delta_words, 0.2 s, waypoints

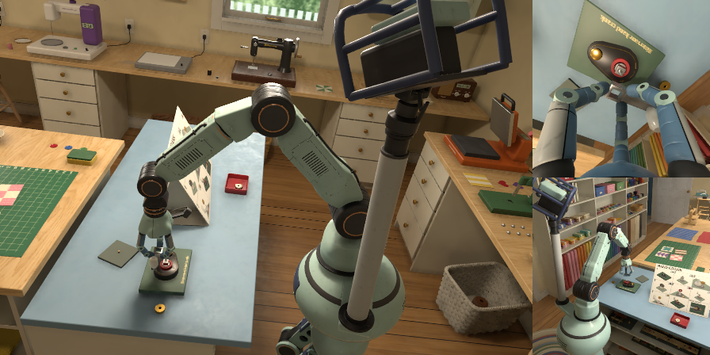R -207 846 844, 2 100 1, 2 1 -100, 25, tips 0 -27 146, 15 9 146, -15 9 146. Base. Camera 958, 7 55 83, 99 -12 0

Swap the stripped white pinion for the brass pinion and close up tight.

R right 19 down 12 away 6 tipnear 1 tipright 1 close 15t500516494i485488490m514487491 B500500500
